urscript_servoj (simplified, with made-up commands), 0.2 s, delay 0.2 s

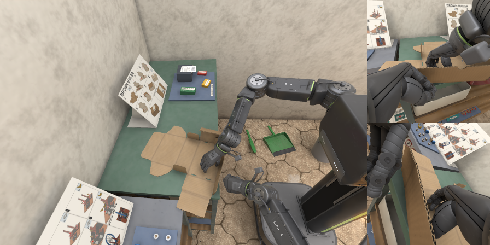R joints 86 25 -104 92 54 -49 52, 569 -9 15, 2 -5 -100, 85 52 0, 48, tips 12 9 104, 17 75 105, 4 64 105, -11 68 102, -23 70 92. L joints 66 52 -87 122 31 -44 105, 484 48 50, 1 -64 -77, -100 -2 0, 0, tips 11 -36 103, 19 -41 105, 3 -41 105, -11 -42 103, -23 -44 92. Torso joints 662. Base. Camera 577 416 844, 14 -65 -75, -99 -11 -10
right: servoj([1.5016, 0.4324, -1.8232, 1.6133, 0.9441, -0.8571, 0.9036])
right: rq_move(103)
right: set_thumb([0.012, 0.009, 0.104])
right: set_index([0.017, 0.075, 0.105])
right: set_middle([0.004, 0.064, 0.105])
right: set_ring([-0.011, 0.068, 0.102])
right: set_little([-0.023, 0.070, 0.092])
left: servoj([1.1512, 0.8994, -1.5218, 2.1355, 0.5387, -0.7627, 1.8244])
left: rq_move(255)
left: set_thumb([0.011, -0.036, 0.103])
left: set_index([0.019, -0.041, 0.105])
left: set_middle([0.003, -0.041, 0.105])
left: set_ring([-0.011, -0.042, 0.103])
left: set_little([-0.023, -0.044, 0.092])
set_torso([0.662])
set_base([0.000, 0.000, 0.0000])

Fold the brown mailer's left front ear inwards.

right: servoj([1.4918, 0.4244, -1.8349, 1.5968, 0.9680, -0.8563, 0.8816])
right: rq_move(163)
right: set_thumb([0.012, 0.015, 0.105])
right: set_index([0.018, 0.055, 0.104])
right: set_middle([0.003, 0.064, 0.106])
right: set_little([-0.023, 0.069, 0.092])
left: servoj([1.1607, 0.9011, -1.5221, 2.1256, 0.5577, -0.7549, 1.8118])
left: rq_move(215)
left: set_thumb([0.011, -0.027, 0.104])
left: set_index([0.019, -0.052, 0.106])
left: set_middle([0.002, -0.051, 0.106])
left: set_ring([-0.011, -0.051, 0.102])
left: set_little([-0.023, -0.052, 0.092])
set_torso([0.661])
set_base([0.000, 0.000, -0.0005])
